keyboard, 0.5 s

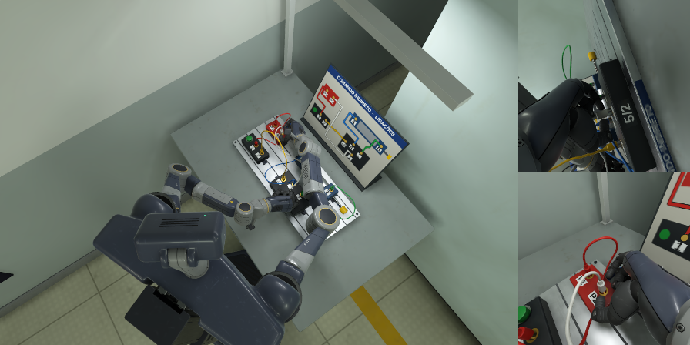R 42 1327 739, -63 74 25, 37 0 93, 21, tips 17 22 107, 17 73 107, 6 44 72, -10 40 65, -22 40 57. L 65 1318 460, 34 48 81, -92 0 38, 8, tips 15 -31 106, 18 -62 107, 7 -45 63, -10 -43 56, -22 -42 51. Base. Camera 1382, -4 92 38, 100 4 0

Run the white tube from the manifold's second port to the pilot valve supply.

R> d25 r61 s14 thumb 0 1 -1 little -1 0 2 L> a11 r62 s27 z14 thumb 2 6 -1 index -1 -7 0 middle 0 1 9 ring 0 2 8 little 1 3 7
